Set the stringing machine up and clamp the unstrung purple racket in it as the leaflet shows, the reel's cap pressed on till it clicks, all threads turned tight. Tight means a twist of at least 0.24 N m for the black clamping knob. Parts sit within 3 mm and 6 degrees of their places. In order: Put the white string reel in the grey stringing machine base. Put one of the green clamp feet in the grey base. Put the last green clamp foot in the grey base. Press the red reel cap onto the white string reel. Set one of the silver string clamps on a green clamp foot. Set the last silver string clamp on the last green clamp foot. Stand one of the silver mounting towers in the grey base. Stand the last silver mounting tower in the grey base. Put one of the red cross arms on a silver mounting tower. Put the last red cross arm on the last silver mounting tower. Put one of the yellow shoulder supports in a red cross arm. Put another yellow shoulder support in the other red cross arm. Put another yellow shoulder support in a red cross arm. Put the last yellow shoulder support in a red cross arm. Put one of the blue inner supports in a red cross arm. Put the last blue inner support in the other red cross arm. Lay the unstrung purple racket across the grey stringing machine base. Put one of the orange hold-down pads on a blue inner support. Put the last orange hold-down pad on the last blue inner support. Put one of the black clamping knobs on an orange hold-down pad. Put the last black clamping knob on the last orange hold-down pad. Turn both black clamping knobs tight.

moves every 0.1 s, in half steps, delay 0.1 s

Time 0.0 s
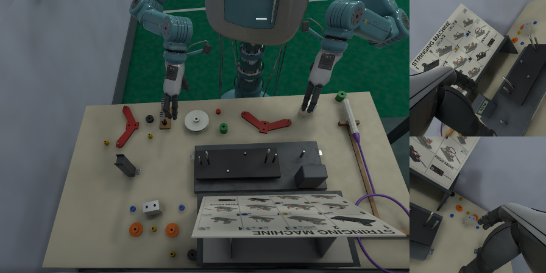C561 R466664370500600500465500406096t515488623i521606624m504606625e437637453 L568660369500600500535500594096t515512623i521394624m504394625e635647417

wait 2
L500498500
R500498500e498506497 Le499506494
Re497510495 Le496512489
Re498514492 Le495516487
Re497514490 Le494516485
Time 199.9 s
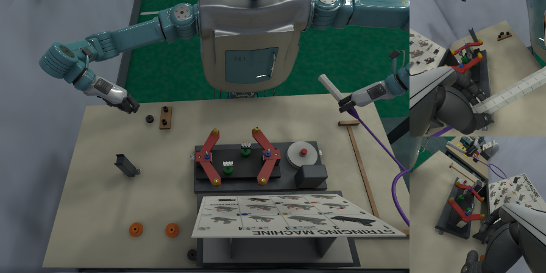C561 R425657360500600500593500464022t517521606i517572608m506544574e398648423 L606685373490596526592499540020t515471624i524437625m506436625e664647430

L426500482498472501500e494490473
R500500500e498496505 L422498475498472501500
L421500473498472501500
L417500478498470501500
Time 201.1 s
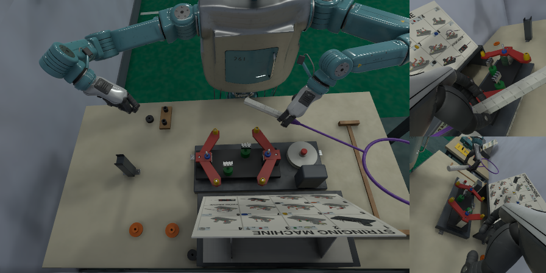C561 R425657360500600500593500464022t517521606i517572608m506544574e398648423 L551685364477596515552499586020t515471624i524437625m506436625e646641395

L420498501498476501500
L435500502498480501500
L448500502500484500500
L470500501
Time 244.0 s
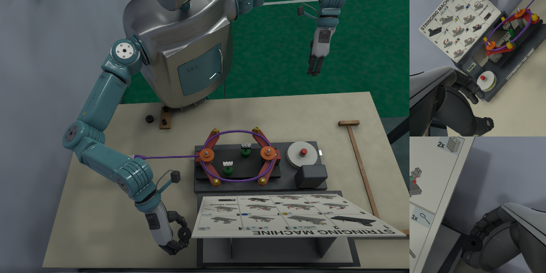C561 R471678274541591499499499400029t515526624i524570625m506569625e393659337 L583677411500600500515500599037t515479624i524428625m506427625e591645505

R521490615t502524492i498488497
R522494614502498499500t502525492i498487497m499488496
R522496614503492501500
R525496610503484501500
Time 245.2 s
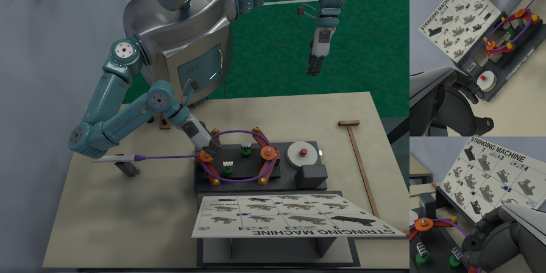C561 R495672338536592518545499411028t515526624i524569625m506569625e402660334 L583677411500600500515500599037t515479624i524428625m506427625e591645505

R594494553502460499500t501514497m500494498
R595496547500460500500i499493498
R598496544499460498500t501516496i499492498m500493498
R601496542501460497500t501519495i499491498m500492497
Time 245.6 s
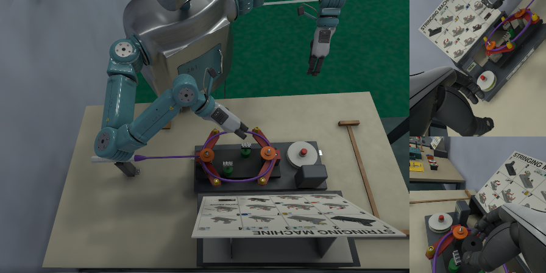C561 R514671350529592528569501428029t515525624i524569625m506569625e422662332 L583677411500600500515500599037t515479624i524428625m506427625e591645505

R602494539502462499500t502521494i499490498m500491497e591490511
R601496537499462498500
R599502538499462498500
R597514537501460497500
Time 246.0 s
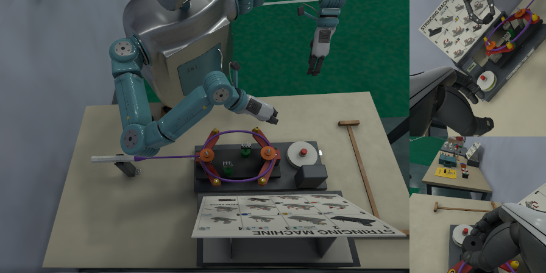C561 R535670359519592535587501451028t515526624i524569625m506569625e442660334 L583677411500600500515500599037t515479624i524428625m506427625e591645505

R584542531501462497500
R563568522499464498500t501519494
R536580512500466500500
R518572504500472500500
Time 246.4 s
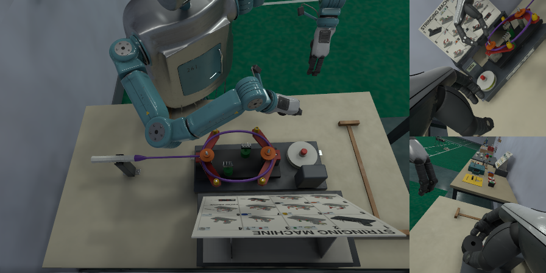C561 R552678366509591539597500477028t515526624i524569625m506569625e458663341 L583677411500600500515500599037t515479624i524428625m506427625e591645505

R504544500501486497500
R500516500501496497500
Rt501517496i499491498m500492498
Rt501514497i499493498m500494498
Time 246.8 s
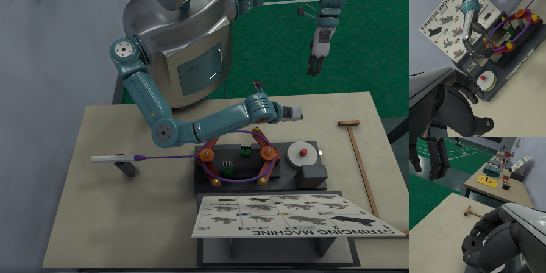C561 R554688367504591541600500490028t515526624i524569625m506569625e459668343 L583677411500600500515500599037t515479624i524428625m506427625e591645505

hold
R500500500 B500502497
B501508487
B502516474
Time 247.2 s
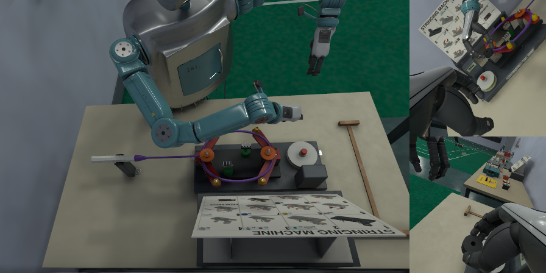C561 R554688367505591541599500490029t515525624i524569625m506569625e459668343 L583677411500600500515500599037t515479624i524428625m506427625e591645505

B504524462
B506531451
B507537441
B507541434
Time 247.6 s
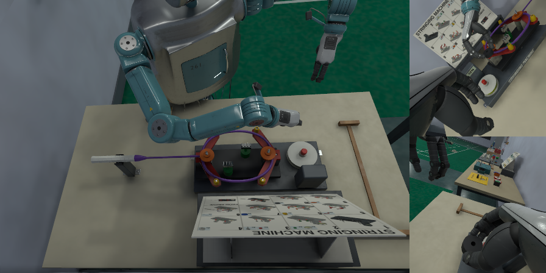C561 R552688361509591540598500479029t515525624i524569625m506569625e456668348 L586677402500600500526500597037t515479624i524428625m506427625e605645494

B508544429
B509545427
B509545428
B508543431
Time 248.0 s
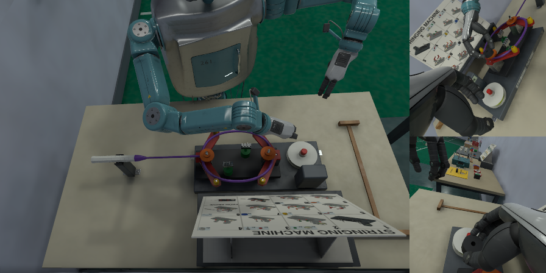C561 R548688351517591537591500458029t515525624i524569625m506569625e450668359 L589677384500600500546500589037t515479624i524428625m506427625e628645469

B508539436
B507534444
B505528454
B503521466
